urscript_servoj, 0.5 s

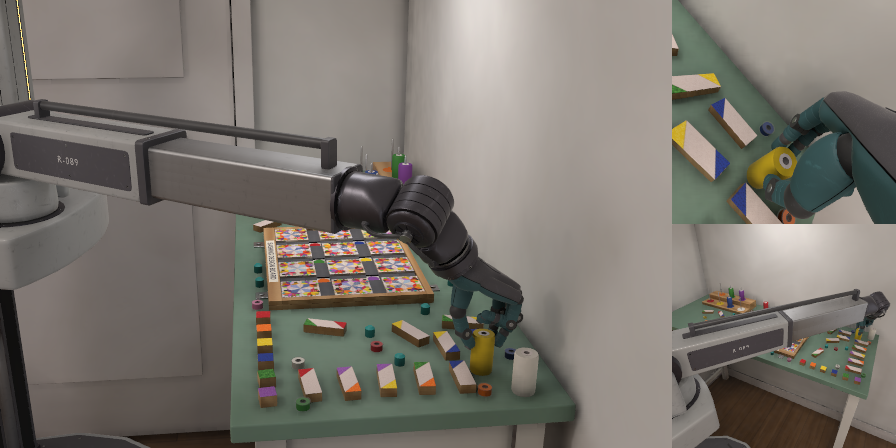R joints 21 90 286 30 -68 -57, 856 -201 52, 0 0 -100, 87 50 0, 23, tips 15 29 121, 24 67 123, 6 68 122, -8 30 73, -17 31 64. Torso joints 550. Base. Camera 814 -1173 557, -16 93 -34, 99 17 0
servoj([0.3588, 1.5746, 0.286, 0.5212, -1.1820, -0.9870])
rq_move(191)
set_thumb([0.015, 0.029, 0.121])
set_index([0.024, 0.067, 0.123])
set_middle([0.006, 0.068, 0.122])
set_ring([-0.008, 0.030, 0.073])
set_little([-0.017, 0.031, 0.064])
set_torso([0.550])
set_base([0.000, 0.000, 0.0000])

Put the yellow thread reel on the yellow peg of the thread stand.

servoj([0.3514, 1.6075, 0.282, 0.5121, -1.2069, -0.9626])
rq_move(232)
set_thumb([0.016, 0.044, 0.116])
set_index([0.023, 0.059, 0.121])
set_middle([0.006, 0.059, 0.120])
set_ring([-0.008, 0.028, 0.066])
set_little([-0.016, 0.030, 0.058])
set_base([0.000, 0.000, -0.0001])
